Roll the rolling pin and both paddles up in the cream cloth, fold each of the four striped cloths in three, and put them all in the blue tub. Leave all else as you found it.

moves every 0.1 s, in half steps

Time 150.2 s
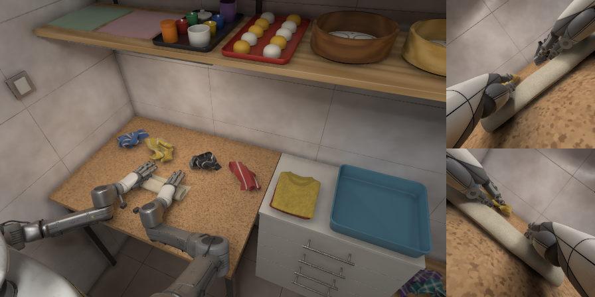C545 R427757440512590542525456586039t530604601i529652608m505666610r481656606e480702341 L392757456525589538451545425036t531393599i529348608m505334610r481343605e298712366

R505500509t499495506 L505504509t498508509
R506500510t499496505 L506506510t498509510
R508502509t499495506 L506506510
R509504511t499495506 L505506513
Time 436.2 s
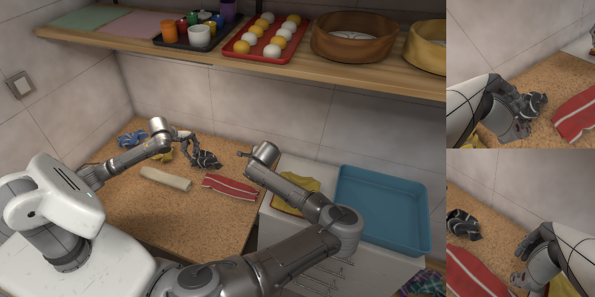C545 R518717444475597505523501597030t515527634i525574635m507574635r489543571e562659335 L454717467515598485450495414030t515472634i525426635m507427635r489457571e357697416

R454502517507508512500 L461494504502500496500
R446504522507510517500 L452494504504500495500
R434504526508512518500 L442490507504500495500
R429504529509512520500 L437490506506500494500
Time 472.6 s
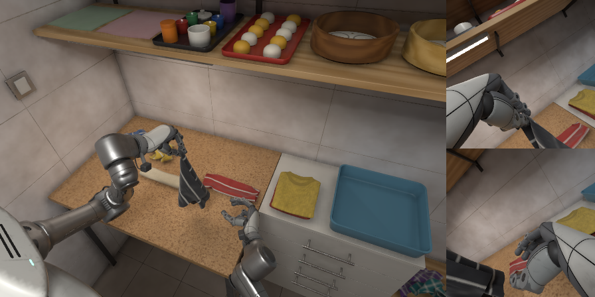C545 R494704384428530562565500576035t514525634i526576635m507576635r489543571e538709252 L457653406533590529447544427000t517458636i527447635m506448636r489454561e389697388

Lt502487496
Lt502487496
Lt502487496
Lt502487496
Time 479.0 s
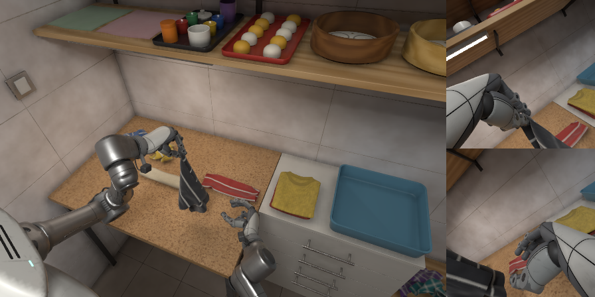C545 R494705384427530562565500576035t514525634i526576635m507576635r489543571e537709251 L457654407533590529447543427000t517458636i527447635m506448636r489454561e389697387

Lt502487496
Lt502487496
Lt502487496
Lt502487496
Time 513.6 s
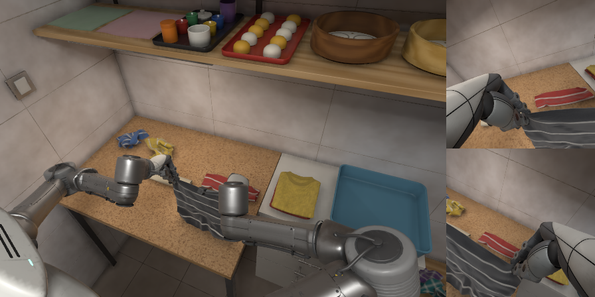C545 R494690387479597515537494593000t517540635i527552635m509552636r489546560e558618296 L445690409525597504489507401000t517457636i527447636m507449635r489454561e351678402

R517526539494500501500t503522492 L515528539494506501500t502483494i497508497m499506497
R517526539494502501500t503522492e490506531 L515528539493504499500t502481493i497509496m499507496r500499499
R517526539495502503500t503522492e491506528 L515526539495504498500t502480493i497510496m499508496
R517528539495500503500t503522492e491510528 L517526539495504498500t503478492i496511496m498509496
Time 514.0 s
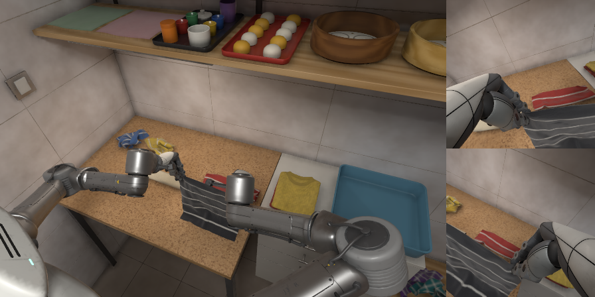C545 R498696395477597510538499593000t517540635i527552635m509552636r489546560e556619301 L449696418525597498485502401000t517457635i527447635m507448635r489453560e349679402

R516530537495500503500t503522492e488514532 L517528539495506498500t503478492m498509495
R516530537494500501500t502522492 L516530537493506499500t503478492
R515530535494500501500t502522492 L515532538494506501500t503477491
R515532535497500502500t502522492 L515532538494506501500t503477491
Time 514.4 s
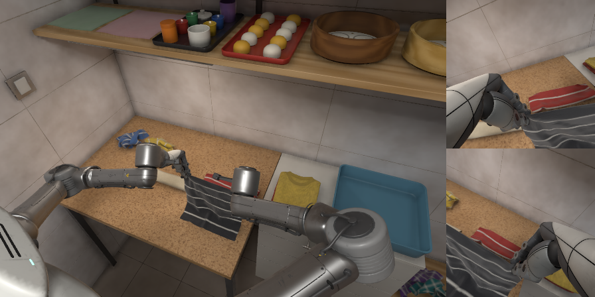C545 R502703403476597505537504593000t517540635i527552635m509552636r489546560e554622307 L453703426523597492481497402000t517458636i527448635m506449635r489453560e350680402

R515534535498500501500t502522492 L515532535496506500500t503477491e512518493
R514534533498500501500t502522492 L516532532499504498500t503477491
R516532532t502522492 L513536532502504499500t503477491
R515534531t502522492 L513536532502504499500t503477491
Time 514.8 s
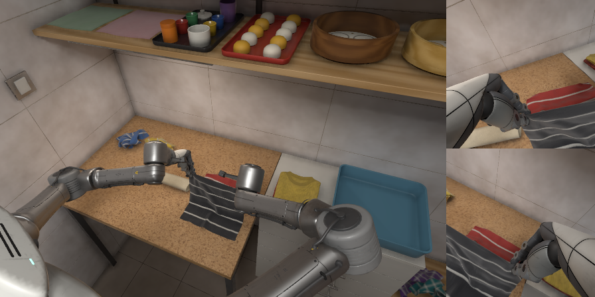C545 R505709410475597504537506593000t517540635i527552635m509552636r489546560e552626312 L456709432523597490478495403000t517458636i527448635m506449635r489453560e352682400

R513536532t502522492 L515536531502504499500t503477491
R512536530t502522492e485526529 L515536531t503477491
R514538529t502522492 L512536530502502499500t503477492
R514536529t502522492 L512536530502504499500t503477492
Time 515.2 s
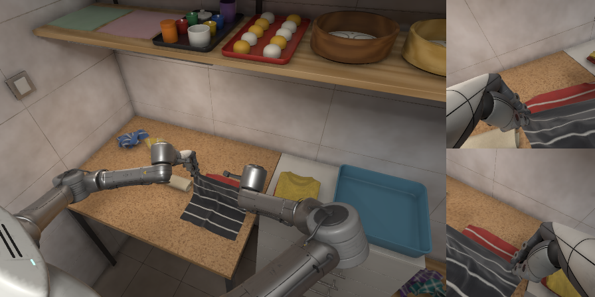C545 R508719417475597504537506593000t517540635i527552635m509552636r489546560e549631317 L459718440523597489475495403000t517458636i527448635m506449635r489453560e355685400

R513538527503502498500t502522492 L513538527t503477492
R512538525505502497500t502522492 L512540525503502498500t503477491
R510538522505500497500t502522492 L510538522505502497500t503477491e512510493
R509534520506500499500t502522492 L509534520505502497500t503477491
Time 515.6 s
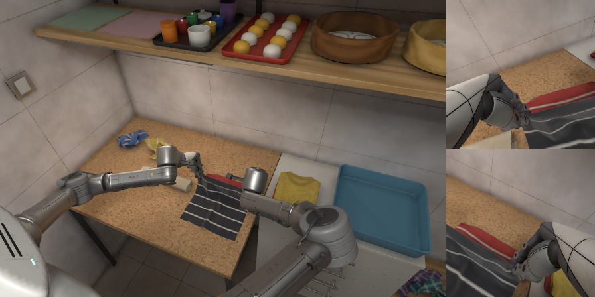C545 R511727423476597506537503593000t517540635i527552635m509552636r489546560e547639321 L462727446523597491473498404000t517458636i527448635m506449635r489453560e358687399

R507528517506500499500t502522492 L506528515506502499500t503477491
R506524510t502522492 L504522511t503477491
R503512505503500498500t502522492 L501512506503500498500t502482494i497507497m500506497
R498504501t502522492 Lt502487496i498505498m501504498
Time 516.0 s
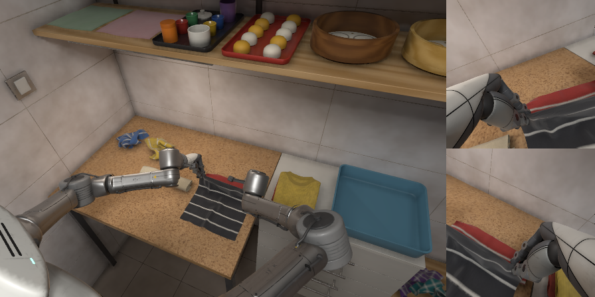C545 R512731425477597509537501593000t517540635i527552635m509552636r489546560e546645322 L463731448524597493472500404000t517458636i527448635m506449635r489453560e359689398

Rt502522492 Lt502487496
Rt502522492 Lt502487496r500501501
Rt502522492 Lt502487496
Rt502522492 Lt502487496
Rt502522492 Lt502487496
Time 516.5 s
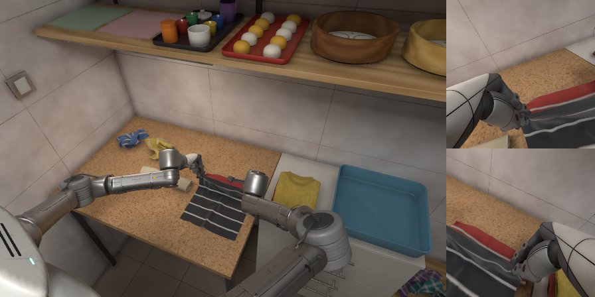C545 R512731426477597509537500593000t517540635i527552635m509552636r489546560e546645322 L463731448524597493472500404000t517458636i527448635m507449635r489454561e359689397

R497498490503500498500t502522492 L496498493504502500500t502487496
R493500483510502497500t502522492 L493498488510504497500t502487496
R490502474517502493500t503522492 L488502479516506496500t502487496
R487504468520502491500t503522492e518550462 L487506473519508494500t502487496
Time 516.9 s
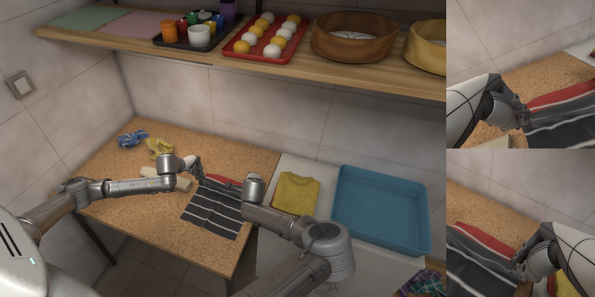C545 R511731423480597515538494592000t517540635i527552635m509552636r489546560e549650318 L462731446526597499470507405000t517458636i527448635m507449635r489454561e356691396

R484510463521504493500t503522492e515554462 L484512468521508493500t502485495i497505498m499505497
R481516462521504493500t503522492 L483518466521508493500t502483495i497506498m499506497
R481522462520504491500t503522492 L482524464519508494500t502481494i497507498
R481530462518504492500t503522492 L482528464518506492500t502479493i497508497m499507496r500499499
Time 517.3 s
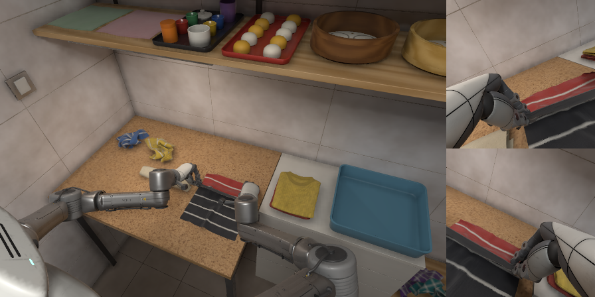C545 R508734417487595529539478589000t517540635i527552635m509552636r489546560e551661310 L459734440530595511465522409000t517458636i526448635m507449636r489454561e348699390

R482532464517504493500t503522492 L483532466517504493500t503478492i497509496m498508495
R484532468515502494500t503522492 L487532468514502497500t503477491m498509495e482532469
R486530471511502491500t503522492 L489532472513500499500t503477491i496510496e490526474
R488530475507502492500t503522492 L489530476512500500500t502482494i496508497m499507497
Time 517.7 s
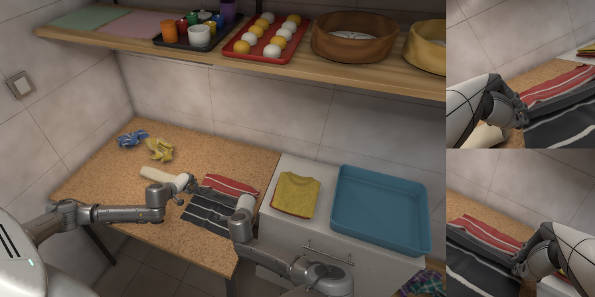C545 R505741410493592540540466585000t517540635i527552635m509552636r489546560e551673304 L456742434533592522465534413000t517457636i527447635m507448635r489453560e344706383

R488526479505502493500t503522492 L492524482510498501500t502488496i497506498m499505498
R491520484503500494500t503522492 L495518487505498502500t502487496
R495510491t503522492 L497510490503498501500t502487496r500501501
Rt503522492 Lt502487496
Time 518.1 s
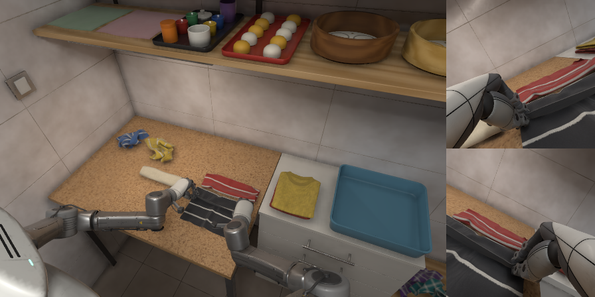C545 R504745408497591541539463584000t517540635i527552635m509552636r489546560e549678302 L455745432532591526466537414000t517458636i526448635m507449635r489454561e343710380

Rt503522492 Lt502487496
Rt503522492 Lt502487496
Rt503522492m497491495 Lt502487496i498505498m500504498
Rt502516494i498496498m498496496r500500502 L497498499t501492497i499501499m500499499r500500502
R498496497t500501498i500511502m500509499r500499506 L496496498t499503498i501488502m500488500r501501505
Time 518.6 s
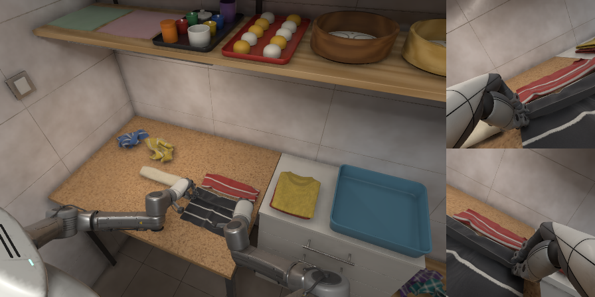C545 R504745408497591541539463585000t517541635i527554636m508553635r489546561e549678302 L455745432532591526466537414000t517459636i526448635m507448635r489454562e343710380

R497496495t498489499i500519501m499517499r500496508 Lt498513498i501481501m500479500r501503508
R497494495t498485500i501520500m499519500r500497508e499494507 L498496497t498515499i500479500m500479500r500502508
Ri499515500m499515501r500499506 L497496495i499485499m500487500
R498494497i499506499 L497496495t499505500i499493499
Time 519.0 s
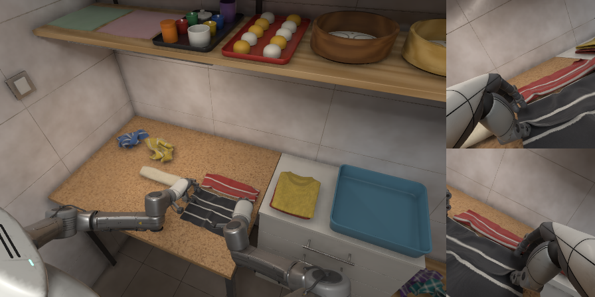C545 R503745407497591541539463584031t515528634i526575636m507574635r489543571e550677303 L455745431532591526466537414031t515473634i526426636m507426635r489456571e343710379

Rm500502500 L497496495r500500501
R497496495
L498496497
hold
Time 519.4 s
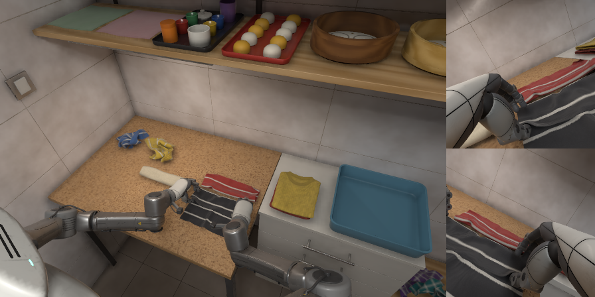C545 R503744406497591541539463585032t515526634i526575635m507575635r489543571e550676303 L455744431532591526466537414032t515473634i526426636m507425635r489457571e342710379

hold
hold
R497496490t500498500i500502500m500503500 L495496491498502501500t500503500i500497500m500497500
R492492482497498499500t499494499i500506500m500506500 L492492482t499506500i500493500m500494500
R490490474494496501500t499494500i500506500m500506500 L488488475497506502500t499506500m500494500
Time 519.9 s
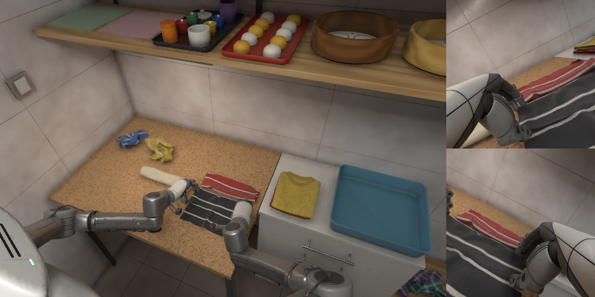C545 R502743404496592540538464585040t514523634i526579635m507579635r489543571e551676302 L454744428532591525464536414040t514477634i526421636m507421635r489457571e341709379

R488486470492492502500 L487486468493508504500
R487484468492488502500 L485484469492512507500
R489482472489486501500e516462496 L486484471491516508500
R488482475486480499500e515450503 L488480475492520509500
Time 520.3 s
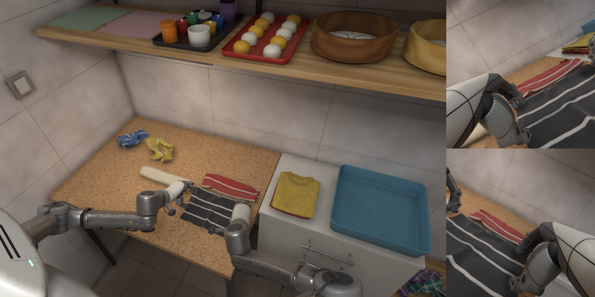C545 R500741398492594533531471590045t514520634i526581635m507581635r489543571e554671299 L451741422530594517455529416045t514480634i526419636m507419635r489457571e337706381

R490480478485476497500e515444506 L489478476491524512500
R490480478484474495500 L490480478491526517500
R490482478483472494500 L491482480493528516500e490436543
R490484478484472493500 L491486480494528515500
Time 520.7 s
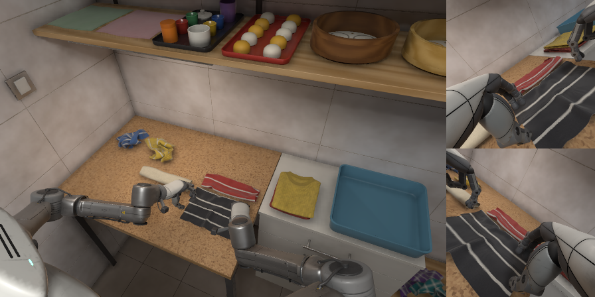C545 R498738393491597520512481597045t514520634i526581635m507581635r489543571e556659300 L449737418522597507437520425045t514480634i526419636m507419635r489457571e333695389

R490490478484472493500 L490490478494528515500
R489496476486474492500 L489496476495526516500
R489500476487474494500 L491500475497526515500
R488504475487474494500 L491506475497526515500
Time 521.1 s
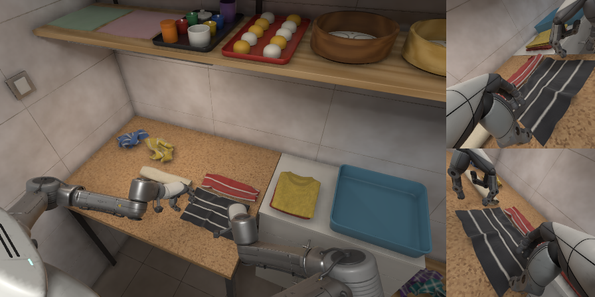C545 R496738388493599509492490599045t514520634i526581635m507581635r489543571e557650302 L447737413512599502422510438045t514480634i526419636m507419635r489457571e332686394

R488508475488476491500 L489508476499526514500
R488512475490478490500 L490510478500524512500
R489512476491480492500 L490512478500522512500
R492510482493482492500e491480521 L493510483500518509500
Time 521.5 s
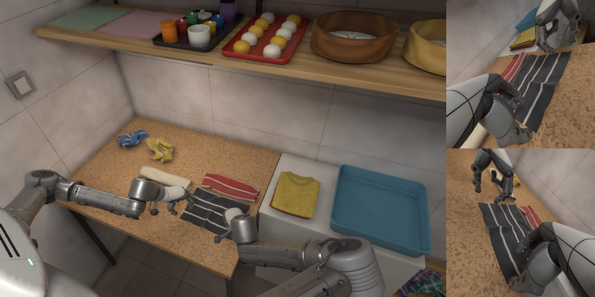C545 R494740384498600502478497597045t514520634i526581635m507581635r489543571e556644306 L445740409504600500413503450045t514480634i526419636m507419635r489457571e332680397

R495508487494486494500e492482518 L495508487501512506500
R495504491e493490516 L496506493500506504500
R498500497 L498500497
hold
hold
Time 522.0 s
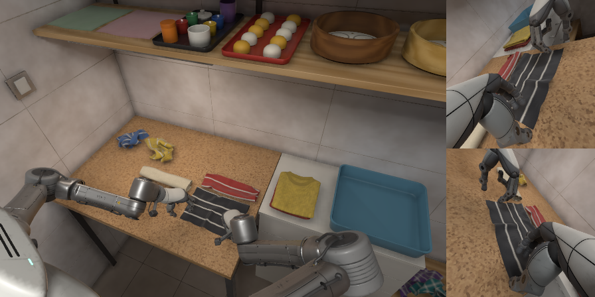C545 R494741382501600500472500596045t514520634i526581635m507581635r489543571e555642308 L444741407500600501410500456045t514480634i526419636m507419635r489457571e333678398

R499502498 L499502498
R499508498 L499508498
R499514498 L499514498
R499518498 L501518497
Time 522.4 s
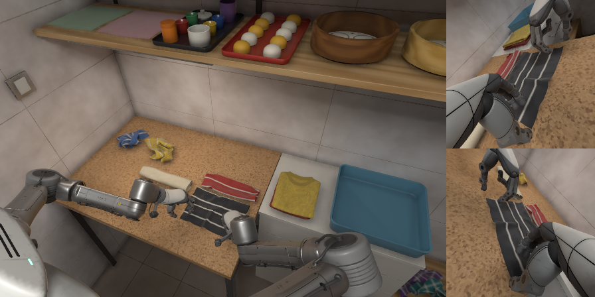C545 R494743382501600500472500596045t514520634i526581635m507581635r489543571e555644308 L444743407500600501410500455045t514480634i526419636m507419635r489457571e333680397

R498520497 L501520497499500498500
R498520497 L501520497
R499516498 L499516498
R499510498501500502500 L498510497
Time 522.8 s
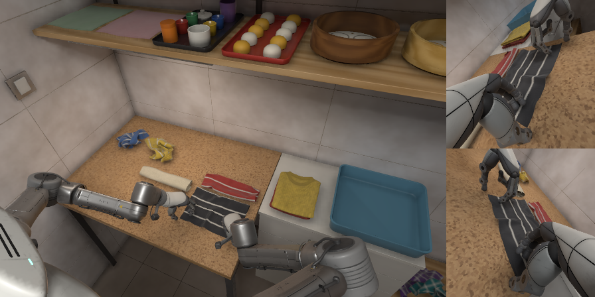C545 R494747382501600500472500596045t514520634i526581635m507581635r489543571e555648308 L444747407501600500410501455045t514480634i526419636m507419635r489457571e333682396

R499504498 L499504498
hold
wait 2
L499500498
R499502498 L499504498
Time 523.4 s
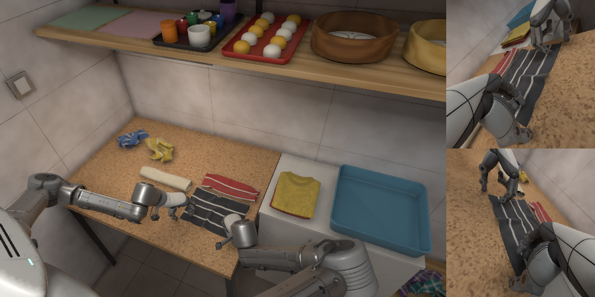C545 R493748382500600500472500596045t514520634i526581635m507581635r489543571e555649307 L444748407501600500410501456045t514480634i526419636m507419635r489457571e333683396

L499506498
L499506498
R499500498 L499508498
R500502500
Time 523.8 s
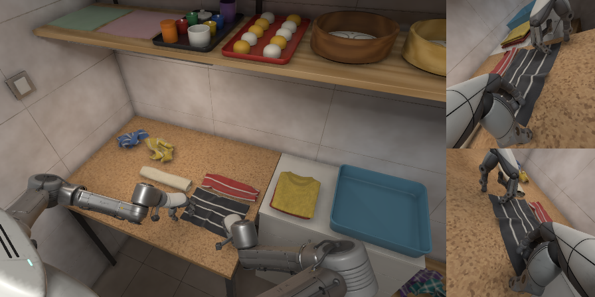C545 R493748382500600500472500596045t514520634i526581635m507581635r489543571e555649307 L444749407501600500410501456045t514480634i526419635m507419635r489457571e333684396

R500502500 Li500499500
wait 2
Lm500499501
Rm500501500 L496508498
R498502501t501506499i500497500m500497500 L499508498t501497500i500503500m500503500
R498502504t501507499i500496500m500496500 L500506500t501495500i500504500m500505500
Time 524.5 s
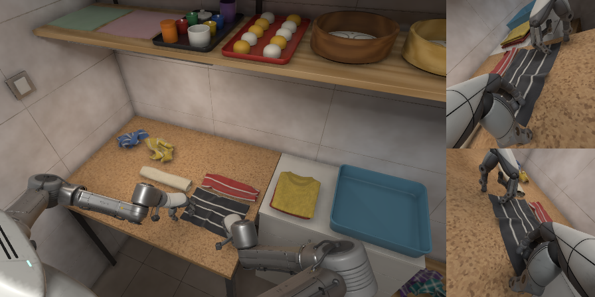C545 R493749382500600500472500596044t514520634i526581635m507580635r489543571e555650307 L444749407501600500410501456045t514480634i526419635m507419635r489457571e333684396

R498502505t501506500i500496500m500496500 L503506501i500505500
R498502504t500503500i500496500m500496500 L505506502i500505500m500505500
R498502504t500502500i500496500m500496500 L505506502i500505500m500505500
R497502506t501504500i500496500m500496500 L505504502i500505500m500505500
